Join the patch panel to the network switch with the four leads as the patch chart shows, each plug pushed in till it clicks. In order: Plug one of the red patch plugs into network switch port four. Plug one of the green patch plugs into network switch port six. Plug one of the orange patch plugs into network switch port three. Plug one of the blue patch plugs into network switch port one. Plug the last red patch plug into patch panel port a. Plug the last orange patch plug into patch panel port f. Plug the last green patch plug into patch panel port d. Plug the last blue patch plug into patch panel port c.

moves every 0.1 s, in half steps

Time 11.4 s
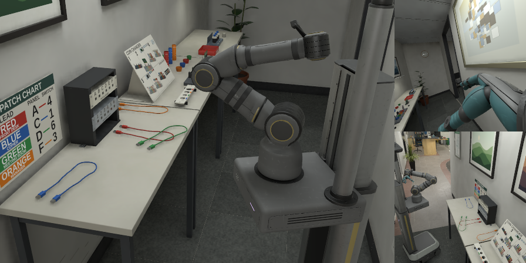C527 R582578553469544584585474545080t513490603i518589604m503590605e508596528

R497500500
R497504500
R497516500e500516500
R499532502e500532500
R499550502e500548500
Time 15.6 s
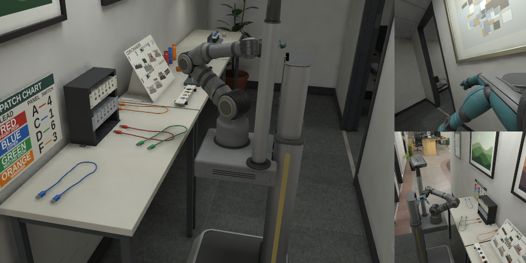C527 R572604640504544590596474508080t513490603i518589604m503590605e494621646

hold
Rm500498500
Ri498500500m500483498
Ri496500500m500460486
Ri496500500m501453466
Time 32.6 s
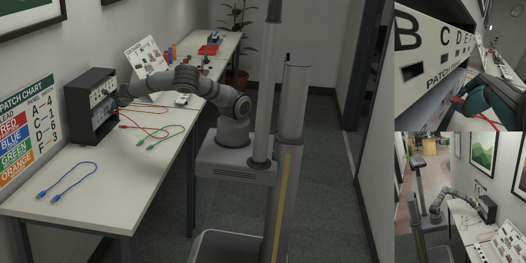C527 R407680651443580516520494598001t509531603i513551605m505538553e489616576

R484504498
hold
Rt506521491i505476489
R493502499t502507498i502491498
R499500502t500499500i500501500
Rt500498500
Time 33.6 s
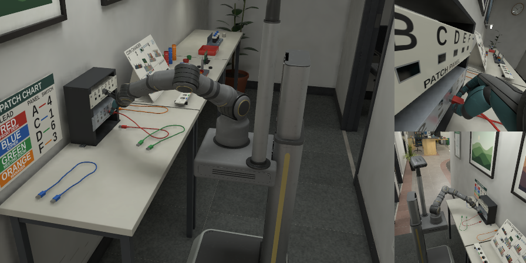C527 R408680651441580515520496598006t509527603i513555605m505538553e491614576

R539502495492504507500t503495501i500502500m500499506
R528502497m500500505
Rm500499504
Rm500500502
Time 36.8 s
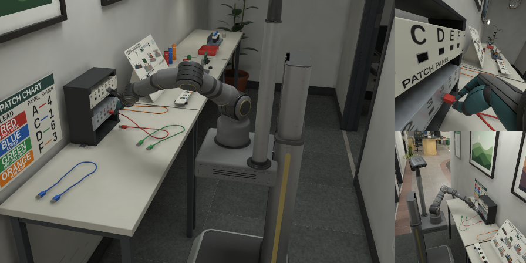C527 R412680651440579514523500597000t510533604i513547605m506537554e493613575

R476504501m500501498
R477504500499498502500
hold
hold
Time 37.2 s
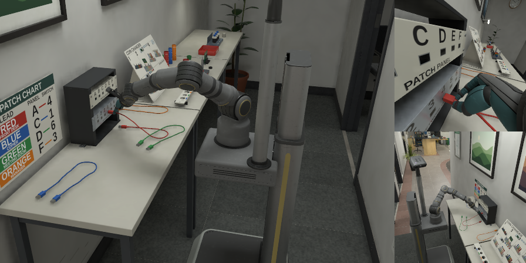C527 R411680651440579514523500597000t510532604i513547605m506538553e492613576

R483502499
hold
R481502498
R482502496
R482504496
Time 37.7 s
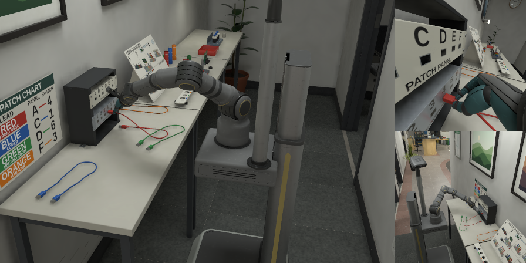C527 R411680651440579514523500597000t511533604i513547605m506538553e492613576

R482508496
R484508500
R485508503
R483504505
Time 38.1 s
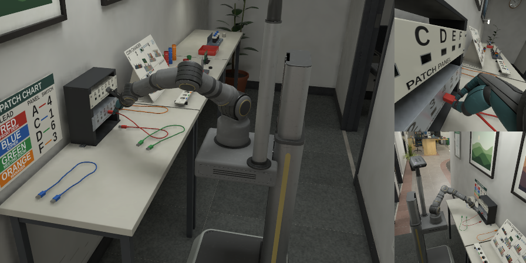C527 R411680651440579514523500597000t511532604i513546605m506538553e492613576

R485502503
R483500502
R484502500
R483504499
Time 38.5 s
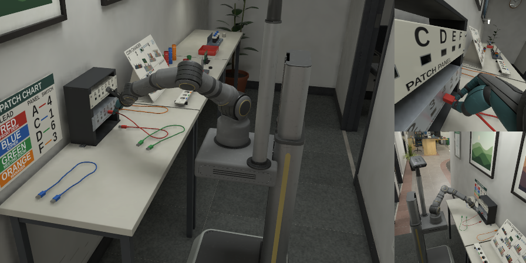C527 R411679651440579514523500597000t511532604i514546605m506538553e492613576

hold
hold
R492502501i502487495
R499500502t503507498i502493497m500500502
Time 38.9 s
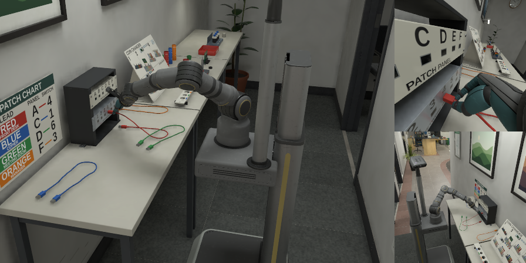C527 R411680651440579514523500597000t511532604i514546605m506538553e492613576

R512500497t502498500i500503500m500499503
R524502496t501491500i499509500m500499508
R524502496t501490500i499510500m500499504
Rt500492501
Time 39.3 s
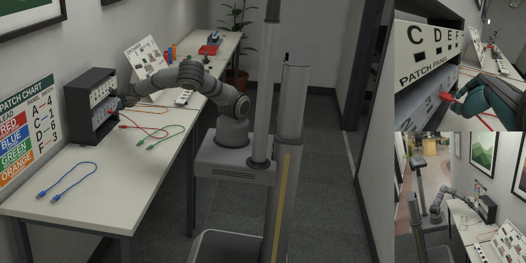C527 R414680650439578513522500598007t513525604i513553605m506537559e494612574

Rm500500502
R502500501i500501500
hold
Rm500500502
hold
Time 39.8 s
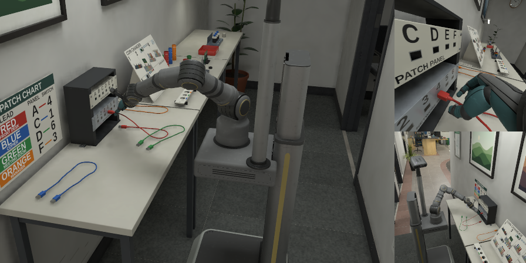C527 R414680650439578513522500598013t513521605i513557605m506537562e495611574

hold
hold
Re499514489
Re497526478
Re495534471
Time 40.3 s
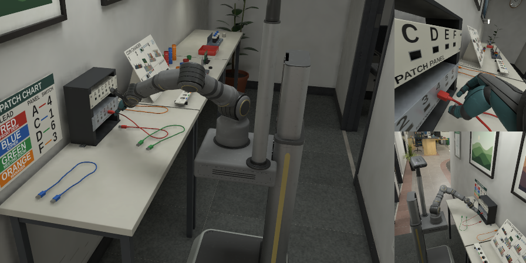C527 R415680650439578513522500598013t513521605i513557605m506537562e495613572

Re494538469
Re494540469
R502496501t500499500i500502501e496540469
R514480498e511518473
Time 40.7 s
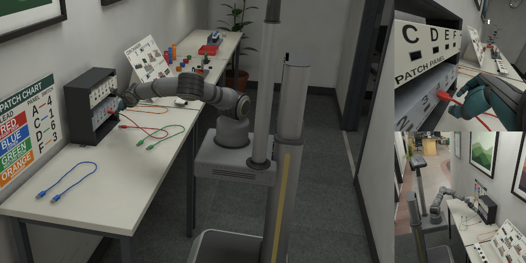C527 R415680650440578513522500598014t513521605i513558606m506537562e494619567

R532462495i500501500
R558444488
R579434484500500500500
R593426479
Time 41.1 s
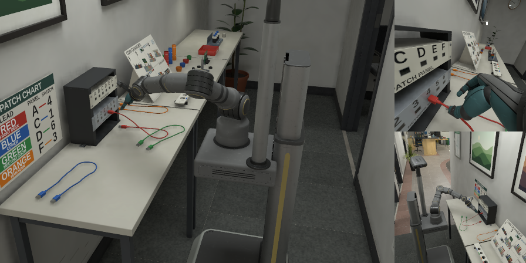C527 R424670648439578513521500598014t513521605i513558605m506537562e501616563

R599422481
R600416480
R597414480
R596410479
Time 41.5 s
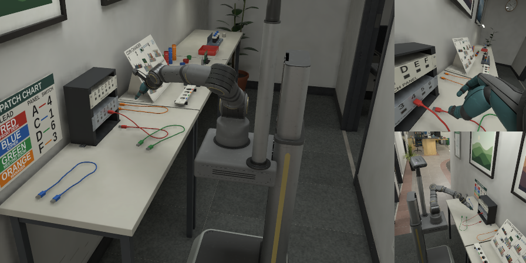C527 R441656644439578513521500598014t513521605i513558605m506537562e519610558

R593412479
R583420482
R570432486e560528473
R545456492e530526478
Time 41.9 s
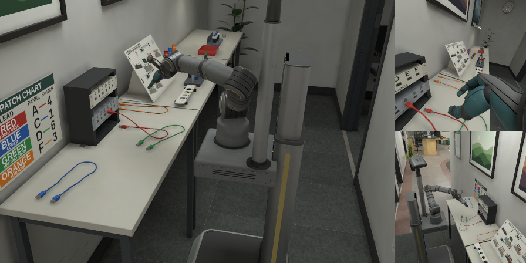C527 R455643641439578513521500598014t513521605i513558605m506537562e534611554

Re510520485
hold
hold
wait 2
R500504503500498497500
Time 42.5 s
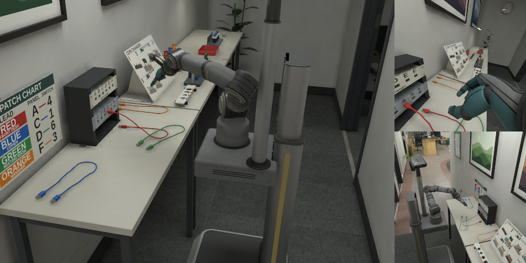C527 R456642640439578513522500598014t513521605i513558605m506537562e535614552

R500514503496496492500e493496502
R503530502491492485500e483494505
R502548501485486478500e471492508
R504562498480478471500e463488511
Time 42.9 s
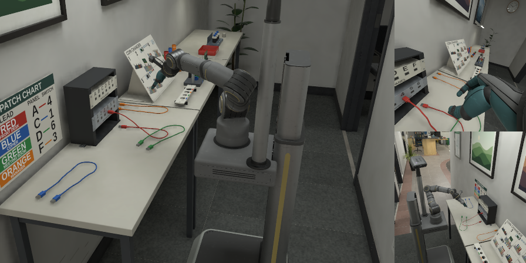C527 R457646640445583508518502598014t513521605i513558605m506537562e533613552

R505574494475468467500e454486517
R503578487469460468500e447482522
R501580480465450470500e442480528
R497574475462442477500e440478534
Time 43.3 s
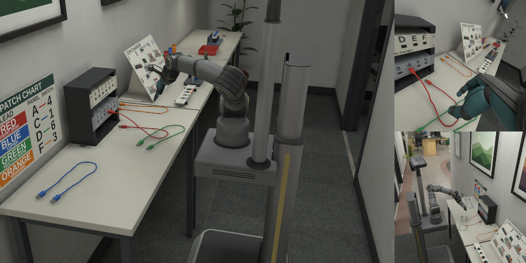C527 R458659637462591484499517599014t513521605i513559605m506537562e525610555

R492564471464434487500e441478540
R485550470466428501500e441478545
R478534473472426513500e444478548
R473520479479426527500e447478550
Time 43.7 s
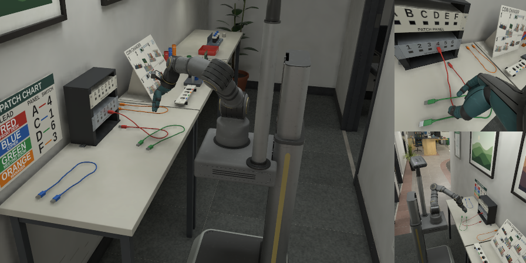C527 R457669631478586454463536586014t513521605i513559605m506537562e515607562

R472504488489430537500e453478552
R470492496495438545500e460480550
R471484505503446548500e467482548
R473478512508456547500e474486543
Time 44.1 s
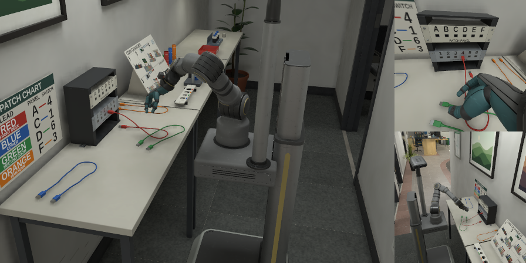C527 R452668629479578442427527563014t513521605i513559605m506537562e508603571

R478478515514466544500e479488537
R483480515513476538500e485490529
R487484513510484529500e490492523
R493490509506490518500
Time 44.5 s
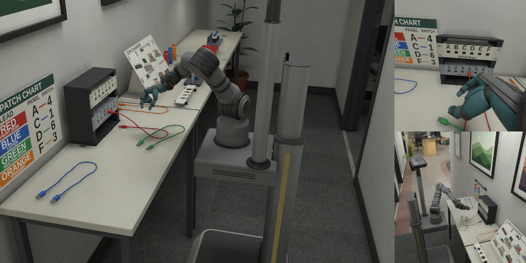C527 R448665631470577443414504550014t513521605i513559605m506537562e505602576

hold
hold
hold
R499502502509484502500
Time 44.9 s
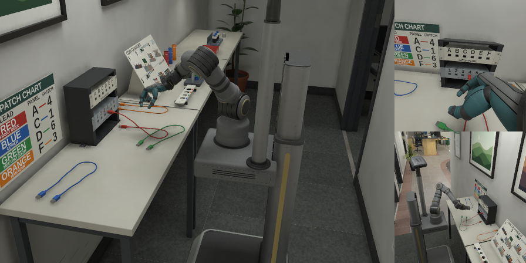C527 R448664632469576443412500548014t513521605i513559605m506537562e505601577

R497506500518468504500
R496512499525452507500
R496514499528444510500
R496516499528442512500e474498543
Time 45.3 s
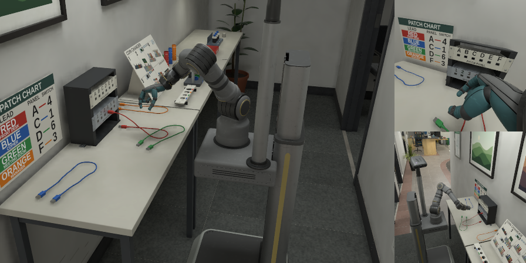C527 R448666631479582447404493527014t513521605i513559605m506537562e502600583

R496516499528440512500e472504539
R497516498527440514500e471508536
R497516498527440514500e474508533
R498516499525440517500e474510530
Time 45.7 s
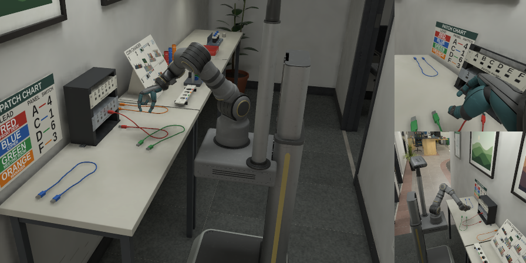C527 R447669631489589456402483491014t513521605i513559605m506537562e498601589

R498516499525442517500e473512527
R500518497524442519500e475514526
R500518497522442520500e476516524
R500518497521440522500e475518521
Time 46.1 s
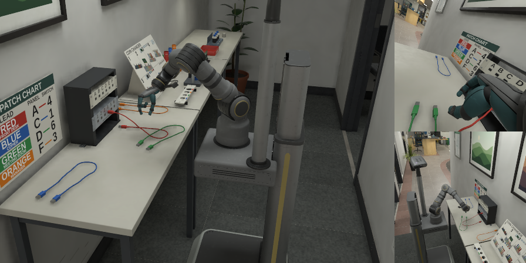C527 R447672631493594466413477456014t513521605i513559605m506537562e493603593

R500516497520440523500e479516524
R500518497519440525500e488504528
R501518498519442525500e494498533
R501518498517442526500e500492538
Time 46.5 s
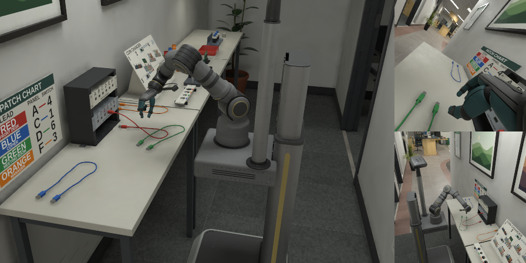C527 R447675631490596474438473427014t513521605i513559605m506537562e491604598

R501516498517442526500e500496536
R501516498515440527500e501496537
R500518500513440528500e503496541
R502518501510440529500e505496545
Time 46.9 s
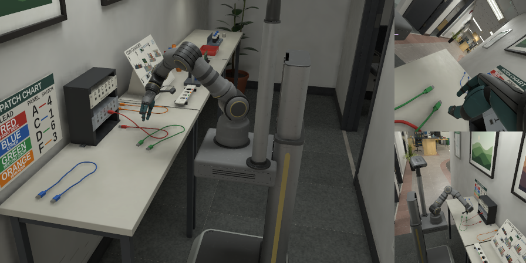C527 R447678630483596478471474408014t513521605i513559605m506537562e491604604

R502518501509442530500e506496543
R502518501508442529500e506498543
R502518501508442529500e508498545
R502518501505448527500e520492562
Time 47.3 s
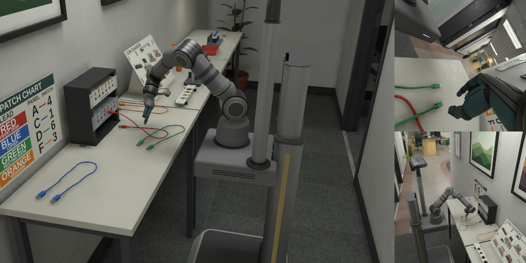C527 R447681630475594475508477403014t513521605i513559605m506537562e492603612

R503516500503454522500e540484585
R503514500501458521500e555484605
R500512500503458522500e562496615
R500510500501456524500e559512616
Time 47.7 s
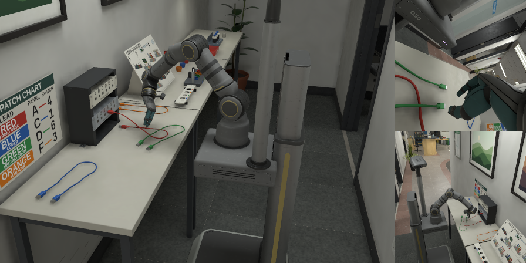C527 R448685630470590469536481409014t513521605i513559605m506537562e499601627

R499512502499452527500e555530615
R499512502498446529500e547550614
R497516500495442532500e541570612
R496516502495440532500e535586604
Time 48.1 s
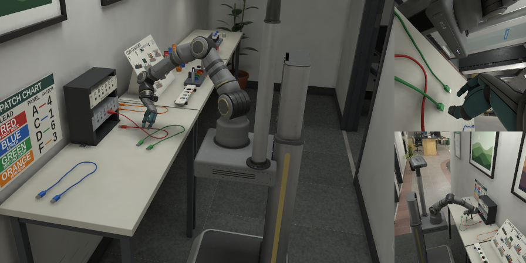C527 R448687630467585459564488424014t513521605i513559605m506537562e507608646

R496514502492444532500e526596592
R498514503492446529500e519600576
R498510503493458522500e512588556
R499508502e506556531
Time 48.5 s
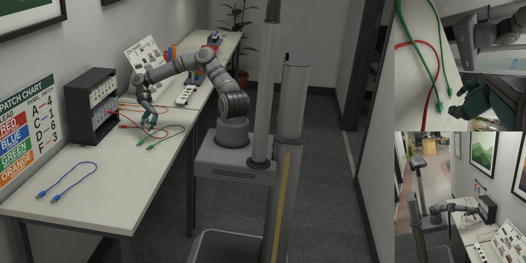C527 R447689630468577445585498448014t513521605i513559605m506537562e511624660

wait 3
R500500500500500500500
hold
hold
R489516481505504497500e495514503
